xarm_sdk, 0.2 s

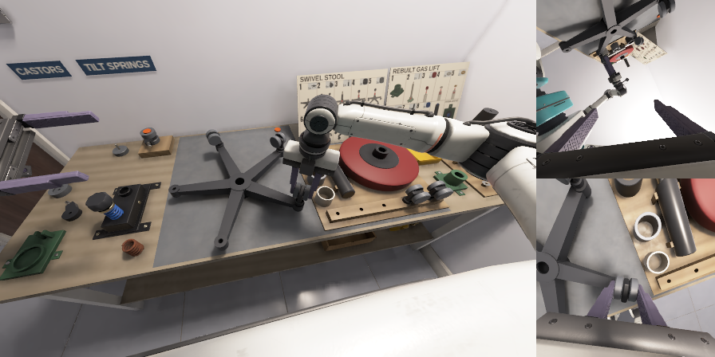R 443 -187 109, -1 1 -100, -54 -84 0, 46. L 494 284 332, 0 -100 0, 95 0 31, 128. Base. Head -12 50. Camera 145 -16 560, 63 -13 -77, -21 -98 0
right.set_servo_cartesian([442.8, -187.2, 108.5, -179.9, 0.5, -32.5])
right.set_gripper_position(305)
left.set_servo_cartesian([493.7, 284.4, 331.7, 90.0, 71.8, -0.2])
left.set_gripper_position(850)
base.move(0.0, 0.0, 0.0)
head.move(-12.0, 50.0)

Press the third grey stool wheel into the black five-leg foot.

right.set_servo_cartesian([488.7, -206.2, 108.5, -179.7, -0.5, -21.5])
right.set_gripper_position(240)
left.set_servo_cartesian([494.1, 284.7, 331.1, 89.9, 71.9, -0.3])
base.move(0.0, 0.1, 0.0)
head.move(-11.9, 50.0)
